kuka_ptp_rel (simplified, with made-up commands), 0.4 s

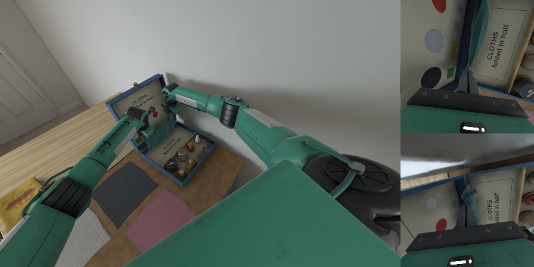R joints 66 21 -69 43 -113 67 -94, 821 -252 926, 22 10 -97, -89 -38 -24, 2. L joints 60 -6 -66 47 40 -73 -18, 748 -83 926, 30 -6 -95, -89 -39 -25, 2. Torso joints 788. Base. Head -31 49. Camera 125 -43 1576, 56 -34 -75, -52 -85 0

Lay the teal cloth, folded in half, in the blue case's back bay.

R: PTP_REL {A1 -1.14, A2 0.80, A3 -0.42, A4 1.07, A5 -0.19, A6 -0.27, A7 0.49}
R: GRIP(1.8)
L: PTP_REL {A1 -0.90, A2 -0.64, A3 -0.14, A4 -0.82, A5 0.05, A6 0.05, A7 -0.05}
L: GRIP(1.2)
